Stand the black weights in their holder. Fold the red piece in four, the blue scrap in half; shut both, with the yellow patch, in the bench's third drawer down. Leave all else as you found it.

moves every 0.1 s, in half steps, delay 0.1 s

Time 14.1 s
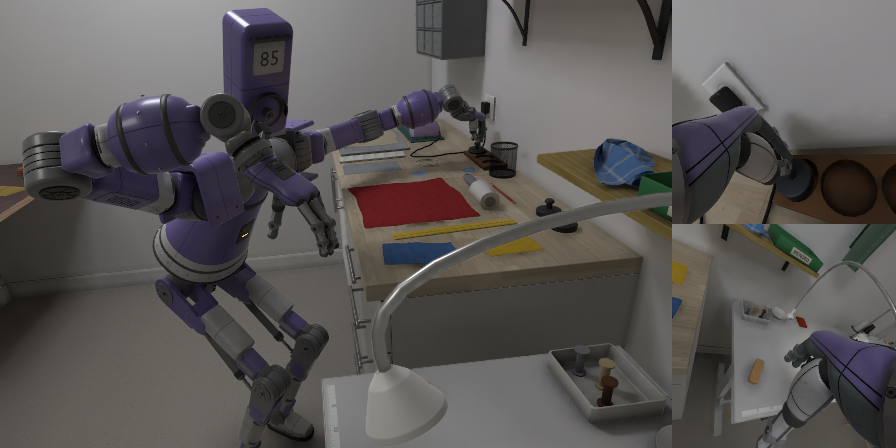C523 R474577427500600500586500449096t515488623i521606624m504606625r487607622e379542436 L615605665517598513425521438000t516452622i521440625m504440623r488443621e515579634

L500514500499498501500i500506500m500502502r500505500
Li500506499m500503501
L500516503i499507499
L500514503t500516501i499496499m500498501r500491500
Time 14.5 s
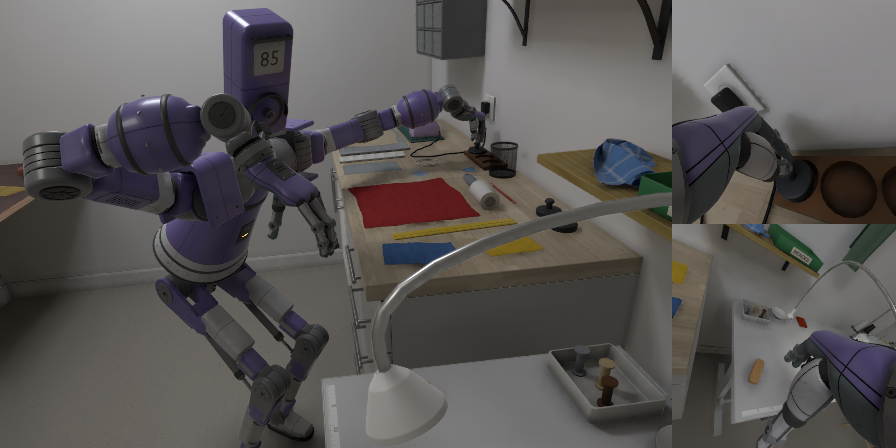C523 R474577427500600500586500449096t515488623i521606624m504606625r487607622e379542436 L615605664517598514425522437000t515453623i522443626m504441624r488448622e515579634

L500506503t500525500i500490499m500491501r500485500
L500500503t500533499i500484500m501485501r500481500
L501490504497500503500t500520499m501482501
L504488504497500503500t500505500i500493500m501486500r500492500
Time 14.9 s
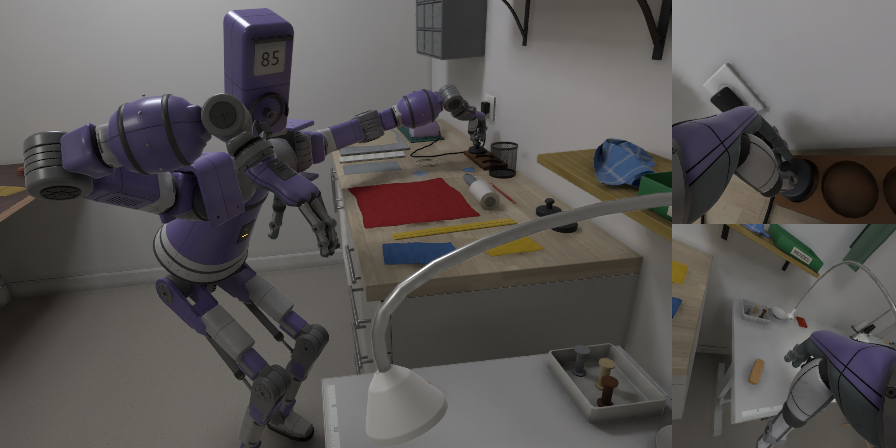C523 R475577427500600500586500449096t515488623i521606624m504606625r487607622e379542436 L615605665516598513425521437024t515475624i521435625m504435625r487435622e515579634

L505492506497500506500t500497501m500498500r500497500
L504496510496500507500t500495501m499503500
L504498510494500505500
L504498507497500503500m500503500
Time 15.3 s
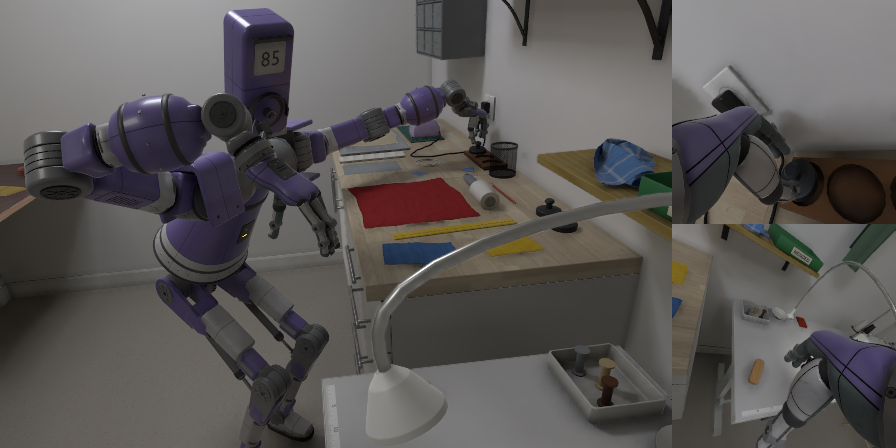C523 R475577427500600500586500449096t515488623i521606624m504606625r487607622e379542436 L616603666512599510424516437038t515480624i521428625m504425625r487428622e520577629

Lm500501500
hold
hold
L501510501t500499500i500501500m500501500r500501500
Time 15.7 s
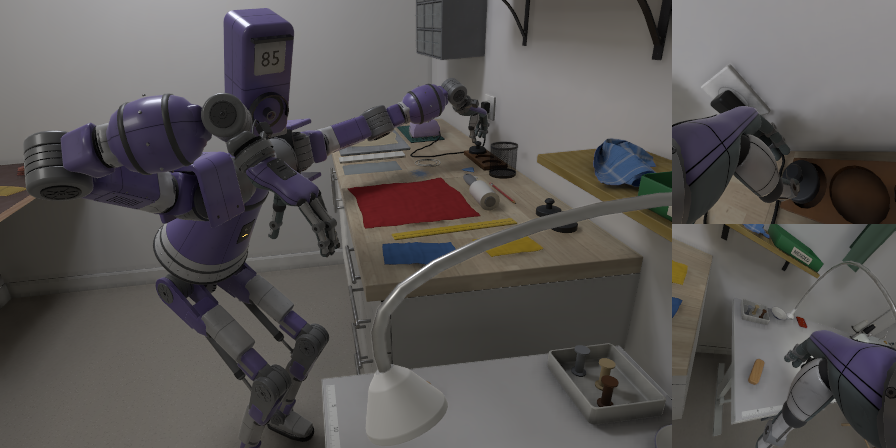C523 R475577427500600500586500449096t515488623i521606624m504606625r487607622e379542436 L616603667511599509424514436035t515478624i521428625m504428625r487428622e522575626

L501518501501500499500t500497500i500502500
L501524501t500499500i500501500
L500526500501500499500t500497500i500502500
L500524500t500501500i500499500
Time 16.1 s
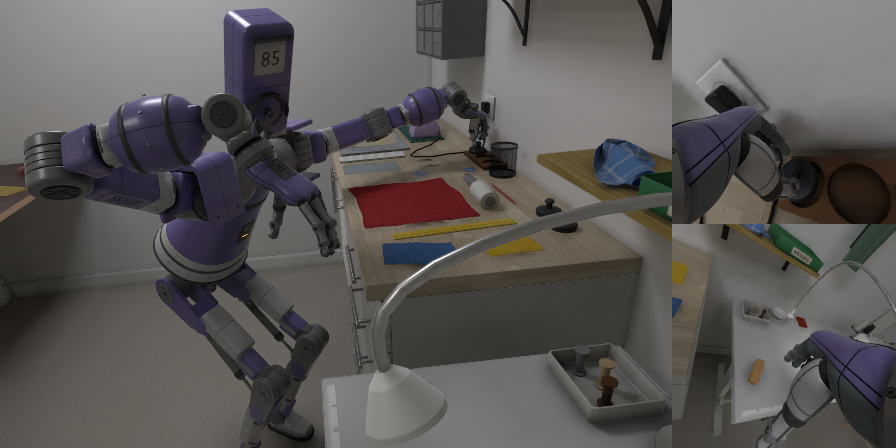C523 R475577427500600500586500449096t515488623i521606624m504606625r487607622e379542436 L616606668511599510424515437032t515476624i521430625m504429625r487428622e521577627

L500520500
L500512500i500499500
hold
hold
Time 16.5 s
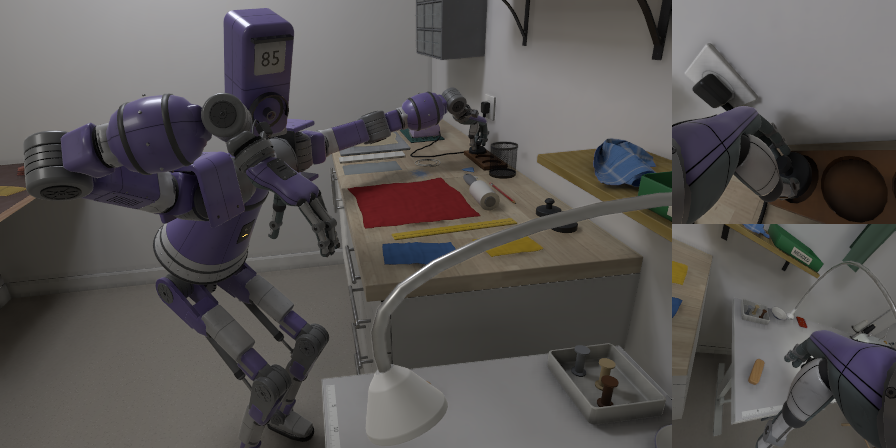C523 R475577427500600500586500449096t515488623i521606624m504606625r487607622e379542436 L616611667512599510424516437033t515477624i521429625m504429625r487429622e520579629

hold
Lt500496500i500505500m500504500r500505500
hold
Lt500496500i500505500m500504500r500505500
Lt500496500i500505500m500505500r500505500
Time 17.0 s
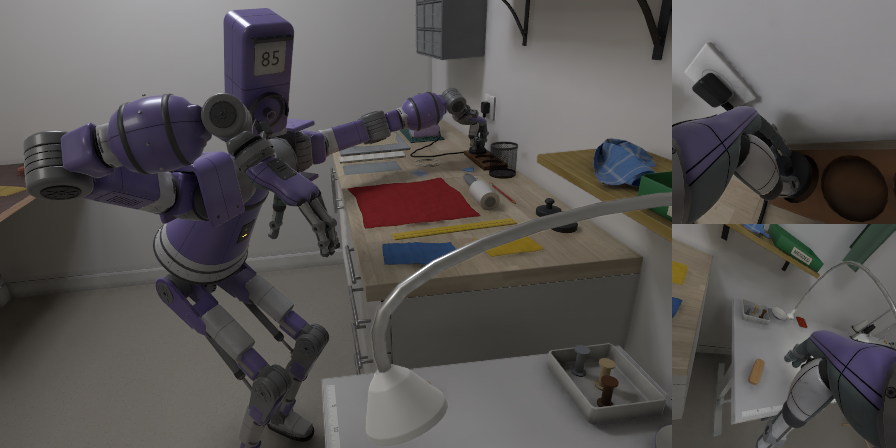C523 R475577427500600500586500449096t515488623i521606624m504606625r487607622e379542436 L616611668512599510424516437026t515474624i521433625m504432625r487433622e520579629

Li500505500r500505500
Lt499497500i500505500m500505500r500505500
Lt499496500i500505500m500505500r500505500
Li500505500m500505500r500505500
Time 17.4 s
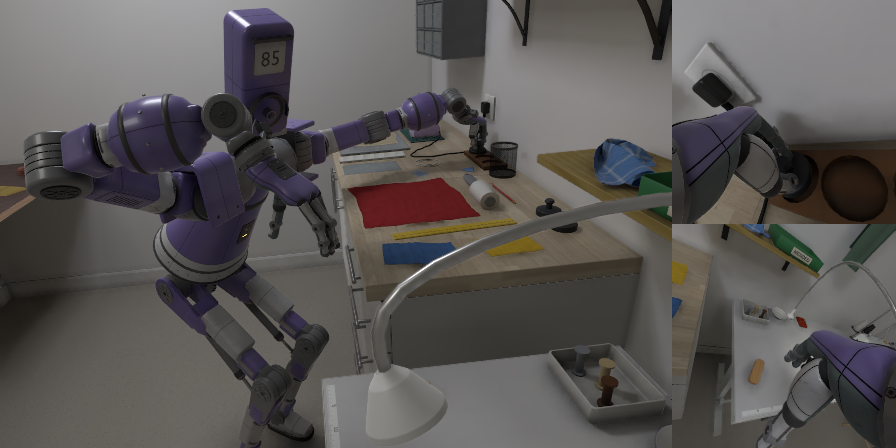C523 R475577427500600500586500449096t515488623i521606624m504606625r487607622e379542436 L616611668512599510424516437017t515471624i521439625m504437625r487439622e520579629

Lt500496500i500505500m500505500r500505500
Lt500496500i500506500m500505500r500505500
Lt500498500i500500499m500505500r500505500
Lt500501500i500500499m500505500r500505500
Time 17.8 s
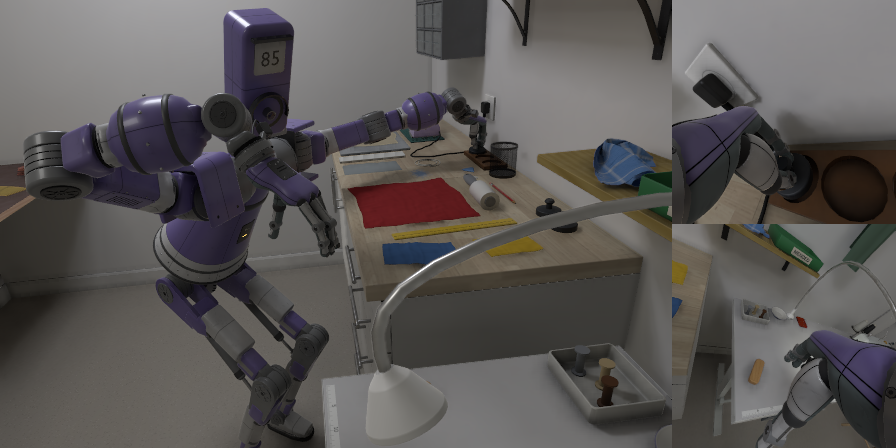C523 R475577427500600500586500449096t515488623i521606624m504606625r487607622e379542436 L616610667512599510424516437010t515468625i521443626m504443625r487445622e520579629

Lt501497499i499504499m500500499r500505500
Lt501492498i499507499m500500499
Lt501486496i499509498m500501499
hold
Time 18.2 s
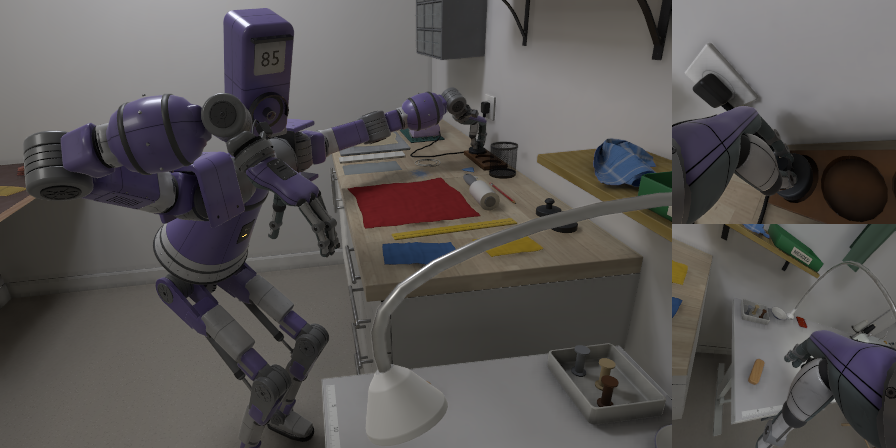C523 R475577427500600500586500449096t515488623i521606624m504606625r487607622e379542436 L616610667512599510424516437008t515467624i521444626m504444625r487450622e520579629

Lt501489497
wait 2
L500492500
L500486500
L499484493
L498488489t501488497i500509497m500502499
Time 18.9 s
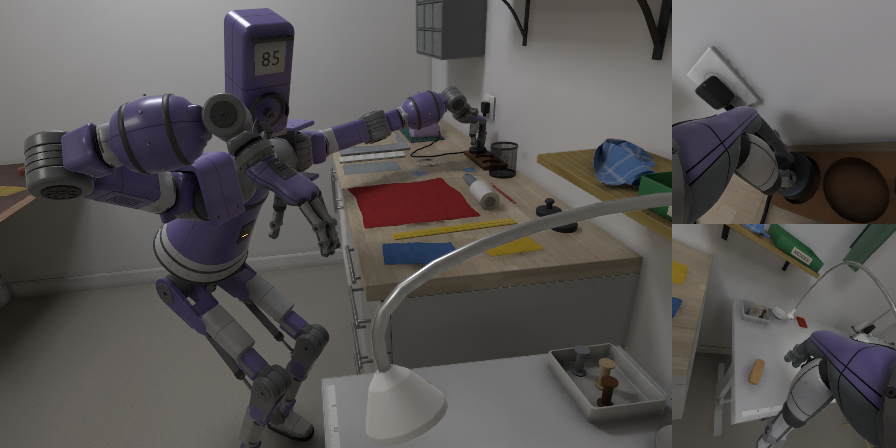C523 R475577427500600500586500449096t515488623i521606624m504606625r487607622e379542436 L616609667512599510424515437008t514467624i521444626m504444625r487450622e520579629

L497490491t501487497m500503499
Lt502487496i499510496
Lt502487496
hold
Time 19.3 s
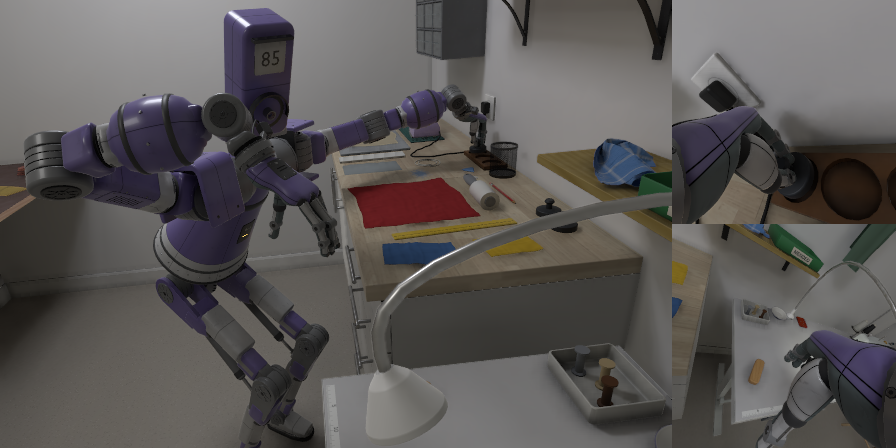C523 R475577427500600500586500449096t515488623i521606624m504606625r487607622e379542436 L616608666512599510424516437007t514466624i521444626m504444625r487450622e519579630

hold
hold
L500504497
L499512496
L499516496
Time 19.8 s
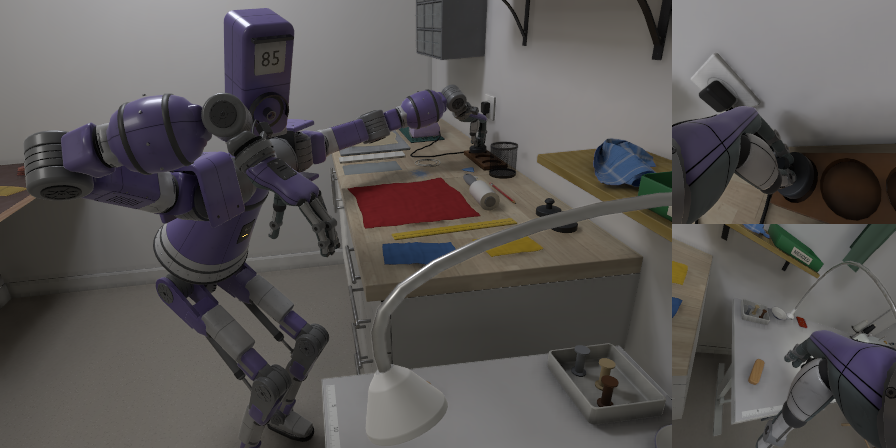C523 R475577427500600500586500449096t515488623i521606624m504606625r487607622e379542436 L616608666512599510424516437007t514466624i521444626m504444625r487450622e519579630

L499516499
L500508500
hold
hold
